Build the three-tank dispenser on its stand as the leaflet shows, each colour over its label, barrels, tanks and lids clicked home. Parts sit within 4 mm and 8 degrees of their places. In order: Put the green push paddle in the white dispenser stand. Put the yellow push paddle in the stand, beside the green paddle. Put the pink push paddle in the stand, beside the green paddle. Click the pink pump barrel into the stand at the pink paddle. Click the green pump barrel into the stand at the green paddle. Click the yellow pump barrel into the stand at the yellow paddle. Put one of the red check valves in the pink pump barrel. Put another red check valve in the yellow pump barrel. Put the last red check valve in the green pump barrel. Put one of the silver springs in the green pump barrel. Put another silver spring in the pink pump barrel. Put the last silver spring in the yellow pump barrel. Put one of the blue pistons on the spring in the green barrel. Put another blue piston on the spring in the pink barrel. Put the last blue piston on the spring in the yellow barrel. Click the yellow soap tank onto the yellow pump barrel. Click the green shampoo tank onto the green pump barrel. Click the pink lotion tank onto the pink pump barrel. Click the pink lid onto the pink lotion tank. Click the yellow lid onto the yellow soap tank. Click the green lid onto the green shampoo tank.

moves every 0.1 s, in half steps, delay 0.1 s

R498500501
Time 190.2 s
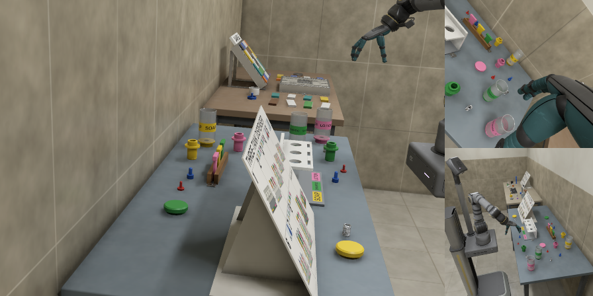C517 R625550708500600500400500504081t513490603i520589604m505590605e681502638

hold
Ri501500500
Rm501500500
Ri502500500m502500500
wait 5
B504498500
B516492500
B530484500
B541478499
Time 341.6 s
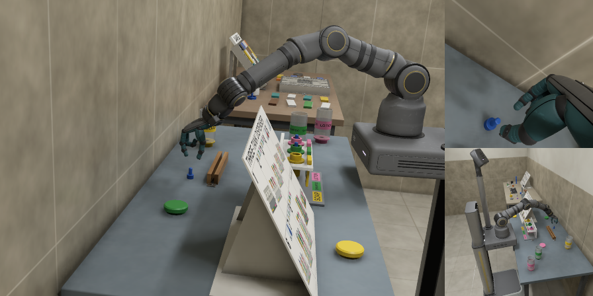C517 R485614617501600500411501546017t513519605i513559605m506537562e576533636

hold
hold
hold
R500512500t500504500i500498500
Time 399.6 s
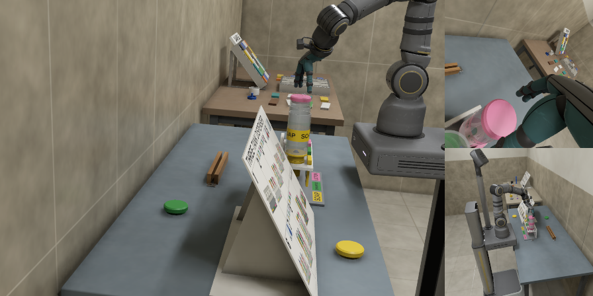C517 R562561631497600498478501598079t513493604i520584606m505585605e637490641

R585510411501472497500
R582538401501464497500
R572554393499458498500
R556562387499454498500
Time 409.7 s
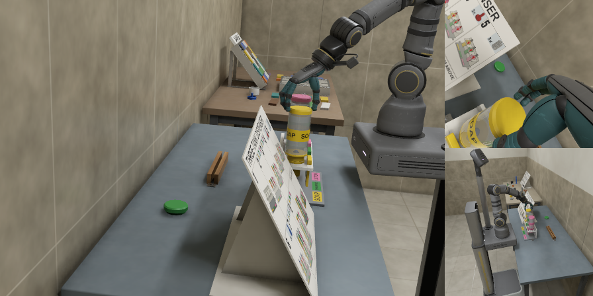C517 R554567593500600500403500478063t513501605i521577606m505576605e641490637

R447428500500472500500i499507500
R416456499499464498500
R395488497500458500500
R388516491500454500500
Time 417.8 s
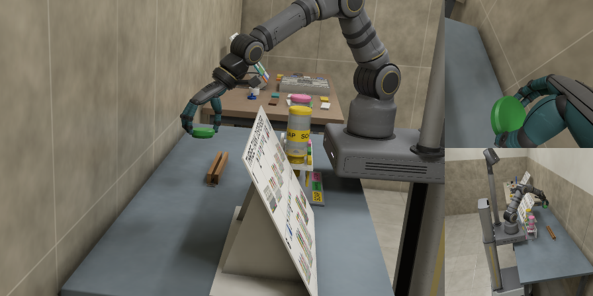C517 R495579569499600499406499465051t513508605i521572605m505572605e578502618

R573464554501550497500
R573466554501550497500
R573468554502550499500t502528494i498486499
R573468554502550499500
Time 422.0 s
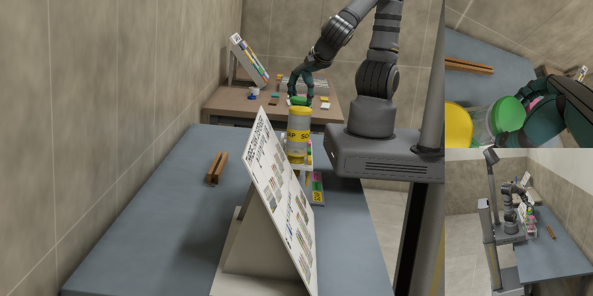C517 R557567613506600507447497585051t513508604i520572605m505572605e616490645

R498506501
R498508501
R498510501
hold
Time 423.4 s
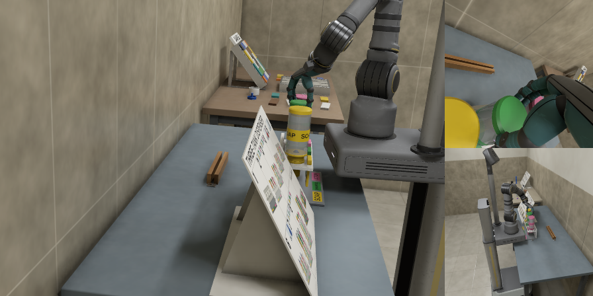C517 R557570613506600508447497585052t513508604i520572605m505572605e615490643

R499500503
R499498503
R499496503
hold
hold
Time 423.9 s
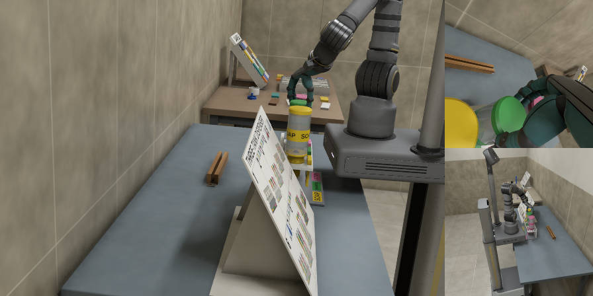C517 R557569613507599508447497585052t513508604i520572605m505572605e615490643

hold
R498500501t501515499i499493500m500493499
Rt499500500i499500500m500500501
Rt500499500i500501500m500501500
Rt500499500i500502500m500501500
Rt500499500i500502500m500502500
R501498502t500498500i500503500m500503500
R507478501t500491500i500508500m500509500
R517454499t500487500i500512500m500513500
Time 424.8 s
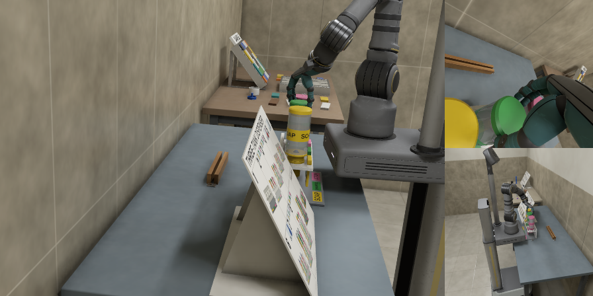C517 R557569613507599508447497585058t513505604i520575605m505575606e615490643

R542432496t500488499i500511499m500512499
R569422493i500505499m500506499
R592420489
R600424487e524516553
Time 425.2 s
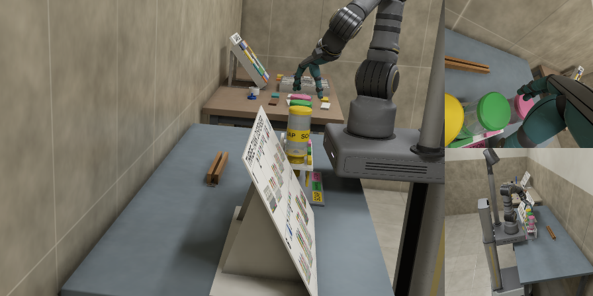C517 R563560612506600508447497585081t513492604i520587605m505588605e619491649

R593436488
R577450491
R550468495
hold
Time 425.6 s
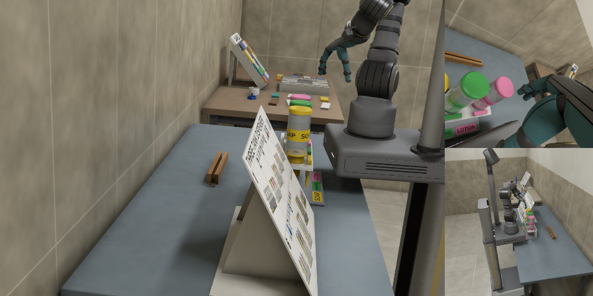C517 R578549610506600508447496585081t513491603i520587605m505588605e623493657

R507496501
hold
hold
hold
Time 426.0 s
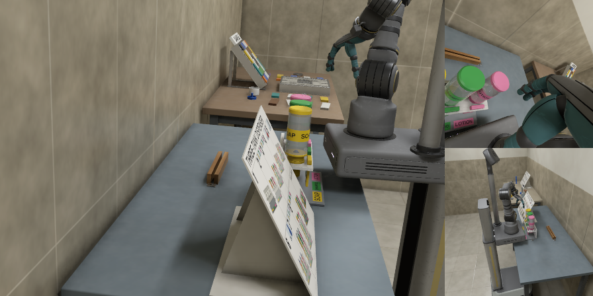C517 R582547609506599508447497585081t513491603i520587605m505588605e624494658

hold
hold
hold
hold
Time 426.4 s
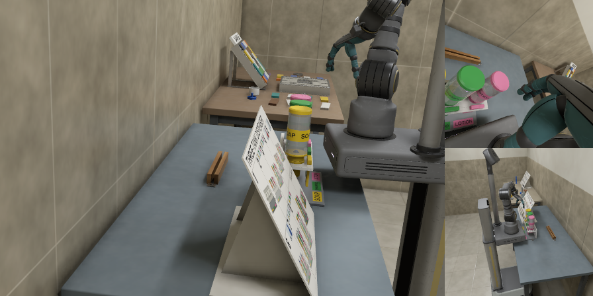C517 R582547609506599508447497585081t513491603i520587605m505588605e624494658

hold
hold
hold
hold
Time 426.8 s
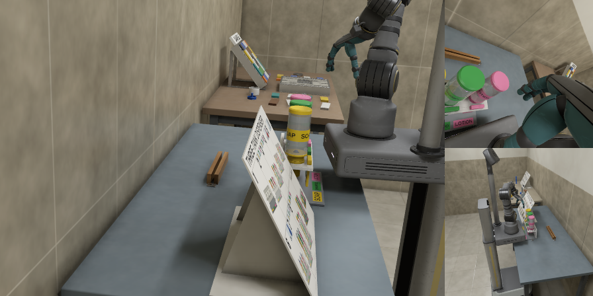C517 R582547609506599508447497585081t513491603i520587605m505588605e624494658

done
